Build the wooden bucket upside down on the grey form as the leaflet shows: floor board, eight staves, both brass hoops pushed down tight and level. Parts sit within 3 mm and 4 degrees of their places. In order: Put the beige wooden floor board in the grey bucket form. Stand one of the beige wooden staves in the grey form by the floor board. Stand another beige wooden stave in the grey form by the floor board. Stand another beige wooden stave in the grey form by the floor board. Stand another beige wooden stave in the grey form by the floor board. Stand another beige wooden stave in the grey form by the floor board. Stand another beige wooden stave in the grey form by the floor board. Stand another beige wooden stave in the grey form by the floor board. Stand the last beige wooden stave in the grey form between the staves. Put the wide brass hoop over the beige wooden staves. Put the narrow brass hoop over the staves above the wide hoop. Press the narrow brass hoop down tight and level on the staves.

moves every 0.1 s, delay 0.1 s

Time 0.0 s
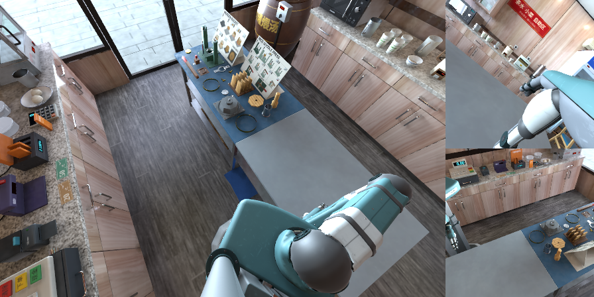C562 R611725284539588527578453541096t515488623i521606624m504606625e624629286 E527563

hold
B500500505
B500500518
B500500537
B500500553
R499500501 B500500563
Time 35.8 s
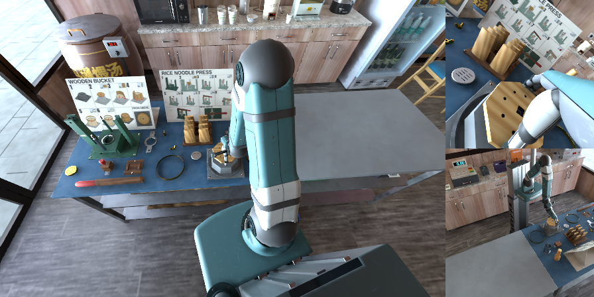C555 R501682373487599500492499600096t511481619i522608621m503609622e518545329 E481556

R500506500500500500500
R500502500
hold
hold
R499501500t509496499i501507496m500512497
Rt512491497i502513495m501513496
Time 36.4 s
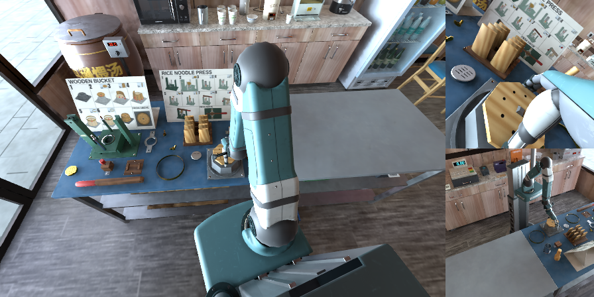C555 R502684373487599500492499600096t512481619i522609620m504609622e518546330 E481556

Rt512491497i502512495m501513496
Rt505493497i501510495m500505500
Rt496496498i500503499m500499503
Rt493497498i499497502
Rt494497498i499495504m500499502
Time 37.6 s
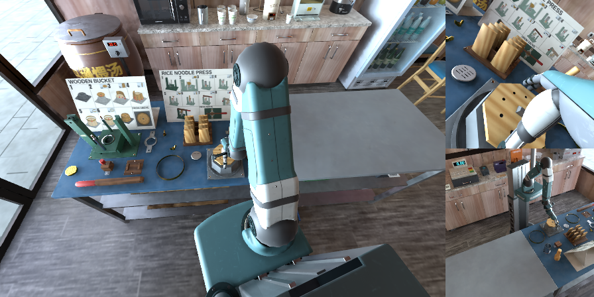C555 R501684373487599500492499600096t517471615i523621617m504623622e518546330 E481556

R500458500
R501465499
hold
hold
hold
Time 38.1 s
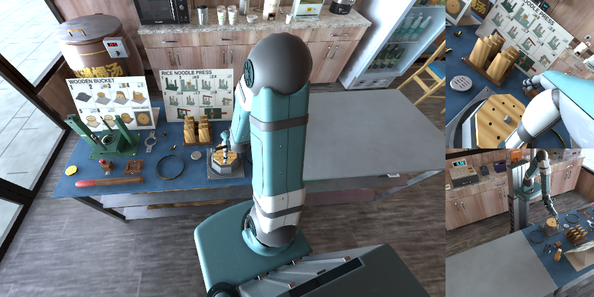C555 R502672373487599500492499600096t517471615i523622617m504623622e521537317 E481556

hold
Rt517512505i500504497m500502499
Rt547541503i502511492m500510496
Rt560577487i503516487m500518491
Rt538599464i503516486m500519488
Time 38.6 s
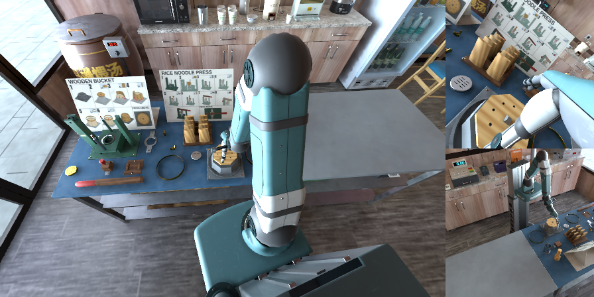C555 R502672373487599500492499600096t552496621i524628613m504630619e521537317 E481556

Rt494593456i502512487m500516488
Rt476558470m500512489
Rt483521491i500504496m500505495
Rt492504500i500494504m500498501
Rt499499502i498472512m501479513
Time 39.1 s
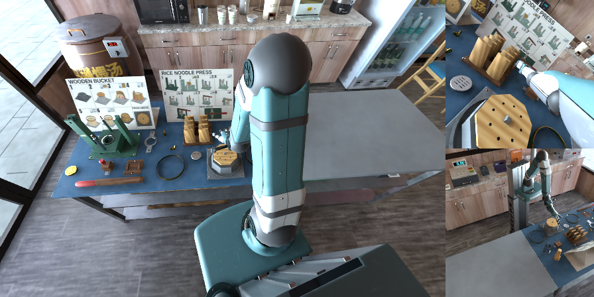C555 R502672373487599500492499600031t563599576i526640601m504651604e521537317 E481556

Rt501498502i497452508m501454515
Rt502497502i498453496m501446504
Rt502497501i499471492m500458494
Rt501498501i500489495
Ri500497498
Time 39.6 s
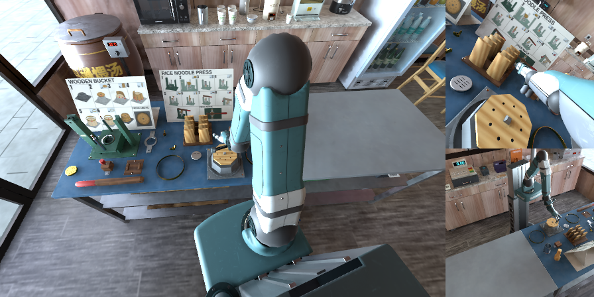C555 R502672373487599500492499600000t564596579i523582606m505588613e521537317 E481556

Rm500498499
R499499501500498499500i500494495m500493495
R494497506497489492500i500493495m500492494
R490495512495479485500t498501500i500494496m500492495
R488494515494473482500t497502500i499494497m500493497
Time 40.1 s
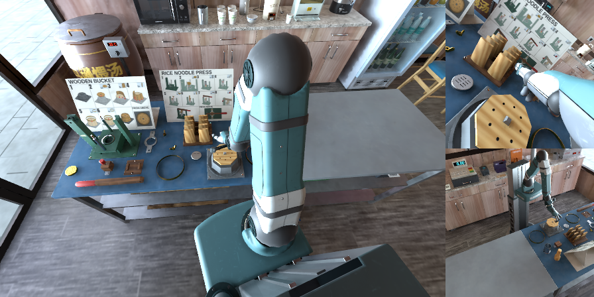C555 R500671374495600497482502598000t564596580i523575600m505578606e520537317 E481556

R487494515494472483500t501500500i499496500m500496500
R487494514494472484500
R487494513493471484500
R486494513493470485500
R487494513493470486500
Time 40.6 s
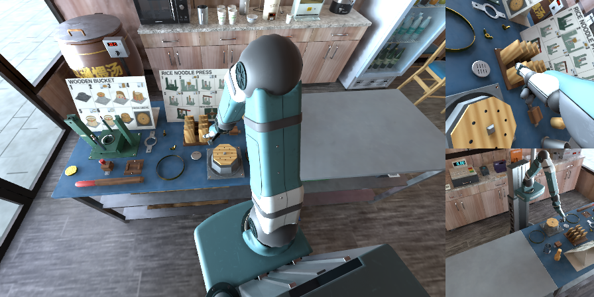C555 R496668381529595492439525576000t564596580i522570600m505573606e516539319 E481556

R487495512493470487500
R489495512494472489500
R493497508496482493500
hold
hold
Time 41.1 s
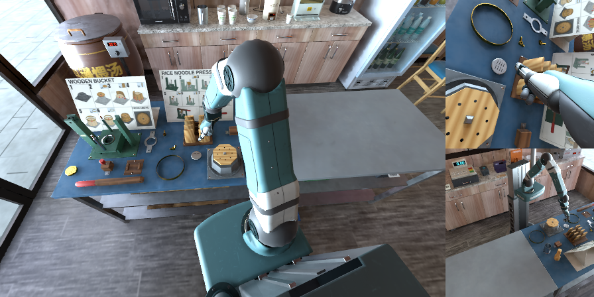C555 R491666387548588500420544541000t564596580i522570600m505573606e513542323 E481556

hold
Rt506492503
Rt502492504
Rt505490505
Rt524471507
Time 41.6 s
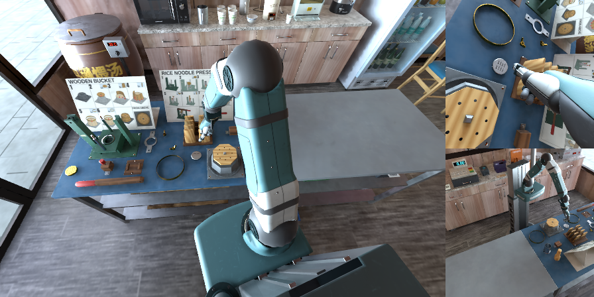C555 R491666387548588500420544541000t567589583i522570600m505573606e513542323 E481556

Rt525470506
Rt520467506
Rt509472506
Rt505473505
Rt500472507
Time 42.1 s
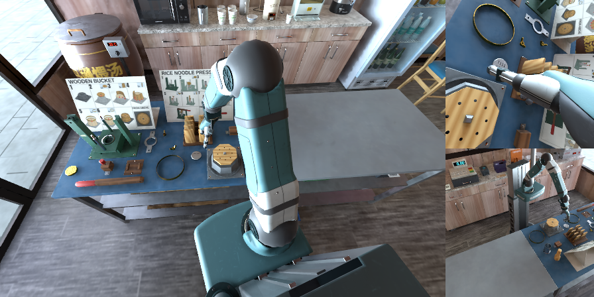C555 R491666387548588500420544541010t595546593i522570600m505573606e513542323 E481556

Rt498472506
Rt496472504
Rt492474504
R499500501500497499500t489476504
R494498506498483495500t489482504
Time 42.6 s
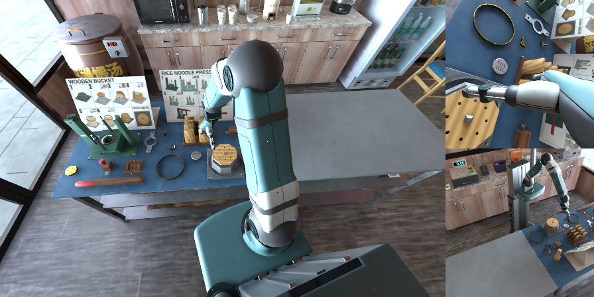C555 R491666387548588500420544541052t589504602i522570600m505573606e513542323 E481556

R488497512496467491500t491489504
R486497516495459489500t490494505
R486497517495457490500t486496507
R488496516494457491500t485498507
R488495516493458492500t484498507
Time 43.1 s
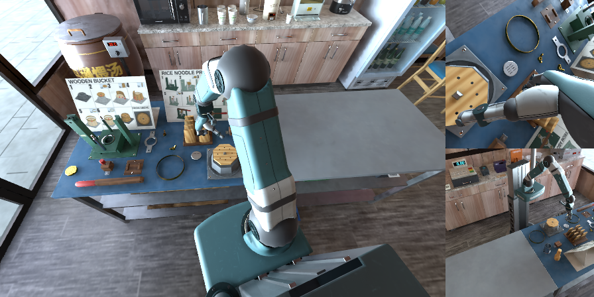C555 R485664395553580527420558485068t570488611i522570600m505573606e507548328 E481556

R488495517493459493500t483498506
R490496517493462495500t482499506
R494497510496475497500t482499505
R498499504t482500504
Rt482501503
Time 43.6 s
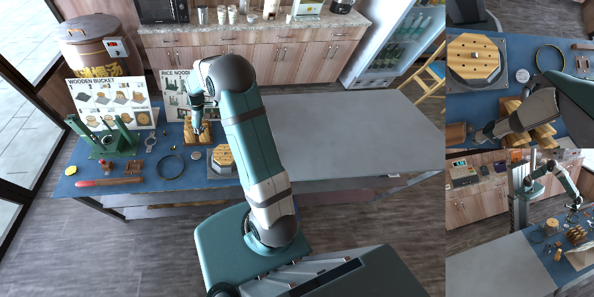C555 R480662402538580546449560438071t542486620i522570600m505573606e504553332 E481556

R500500500t483501502
Rt497506502
Rt487515502
R500500500500500500500t488528503
Rt489536502
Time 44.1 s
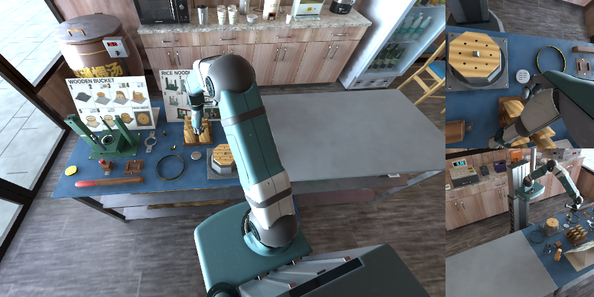C555 R480662403538580547449560438059t520497625i522570600m505573606e504553333 E481556

Rt497533499
Rt502530496
Rt503520496
hold
hold
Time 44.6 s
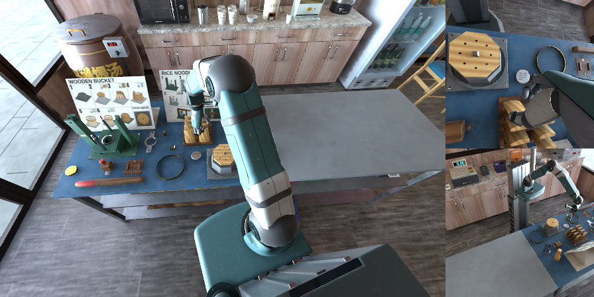C555 R480662403538580547449560438014t516542623i522570600m505573606e504553333 E481556

hold
R497502505500487500500
R494504511500474500500
R492506514500468500500
R492507514500468500500
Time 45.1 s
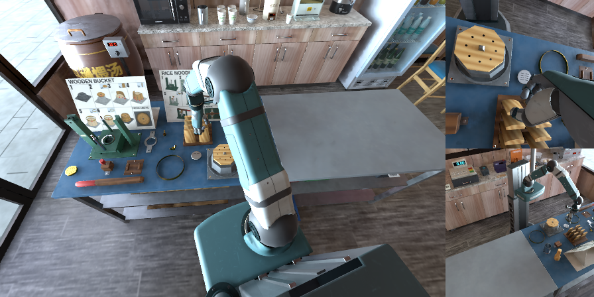C555 R478663406526580554465560428012t516545622i522570600m505573606e503555334 E481556

R492507515500467500500
R493510514500469500500
R495519511500478500500
R497526506500487500500
R499519503
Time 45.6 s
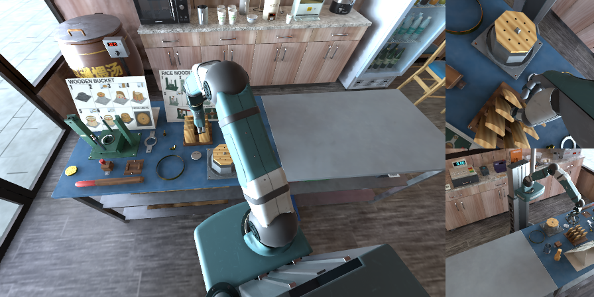C555 R473670413498580560504560420012t516545622i522570600m505573606e501561339 E481556

R500508501
hold
hold
R500508500501499500500
R500516500
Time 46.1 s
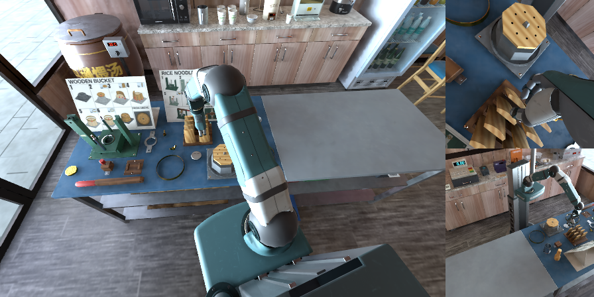C555 R473674413496580560506560420012t516545622i522570600m505573606e501563340 E481556

R501520500500499500500
R500517500
R500510499
hold
hold
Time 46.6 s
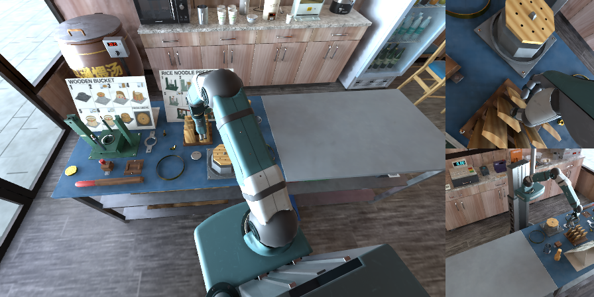C555 R473682413495580560507560420012t516545622i522570600m505573606e500566342 E481556

hold
Rt502510496
Rt502511495
Rt502511495
Rt502510494
Rt502510494
